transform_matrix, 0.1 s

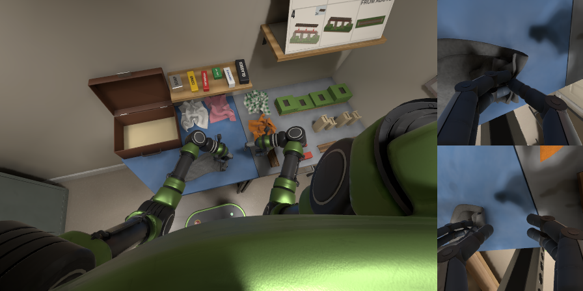R 389 -262 101, 13 35 -93, -32 -87 -38, 49, tips 0 -34 146, 12 32 147, -12 32 147. L 394 -123 55, -10 -27 -96, -34 -89 29, 0, tips 0 6 141, 12 -7 144, -12 -7 144. Base. Camera 91 -16 939, 40 -10 -91, -24 -97 0
right matrix: 0.938 -0.320 0.135 0.389 -0.347 -0.868 0.354 -0.262 0.003 -0.379 -0.925 0.101; gripper: 0.049; thumb: 0.000 -0.034 0.146; index: 0.012 0.032 0.147; middle: -0.012 0.032 0.147
left matrix: 0.935 -0.342 -0.099 0.394 -0.356 -0.895 -0.271 -0.123 0.004 0.288 -0.958 0.055; gripper: 0.000; thumb: 0.000 0.006 0.141; index: 0.012 -0.007 0.144; middle: -0.012 -0.007 0.144
base: 0.000 0.000 0.000

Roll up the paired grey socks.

right matrix: 0.938 -0.320 0.134 0.389 -0.347 -0.869 0.353 -0.262 0.004 -0.378 -0.926 0.101
left matrix: 0.938 -0.314 -0.148 0.398 -0.347 -0.845 -0.406 -0.113 0.003 0.432 -0.902 0.054; thumb: 0.000 -0.001 0.138; index: 0.012 -0.001 0.142; middle: -0.012 -0.001 0.142
